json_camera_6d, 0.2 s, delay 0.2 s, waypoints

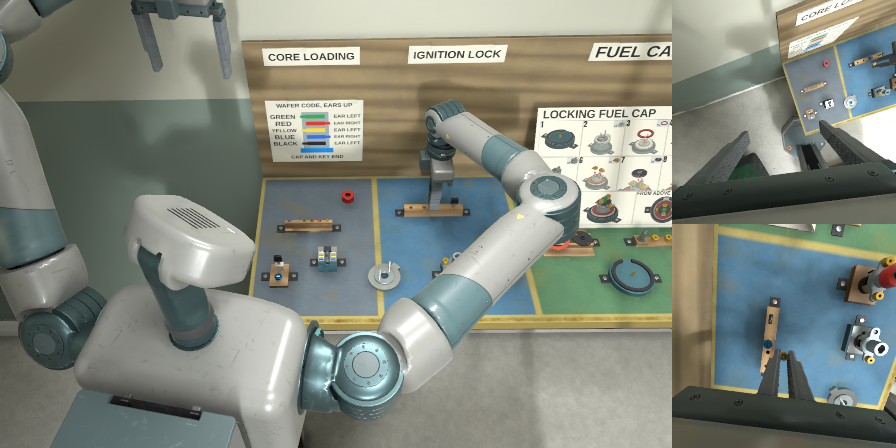R 240 -54 1439, 2 66 75, 0 76 -66, 13. L -273 -297 1105, 2 66 75, 98 13 -14, 128. Base. Camera 1133, -2 -66 -75
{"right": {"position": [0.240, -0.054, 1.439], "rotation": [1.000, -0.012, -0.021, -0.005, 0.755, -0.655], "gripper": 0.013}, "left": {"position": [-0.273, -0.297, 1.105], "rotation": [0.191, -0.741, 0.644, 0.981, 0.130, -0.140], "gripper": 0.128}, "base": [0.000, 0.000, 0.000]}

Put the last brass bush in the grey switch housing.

{"right": {"position": [0.278, 0.000, 1.352], "rotation": [1.000, -0.009, -0.018, -0.005, 0.749, -0.662], "gripper": 0.000}, "left": {"position": [-0.272, -0.297, 1.104], "rotation": [0.191, -0.742, 0.642, 0.981, 0.130, -0.141], "gripper": 0.128}, "base": [0.000, 0.000, 0.001]}
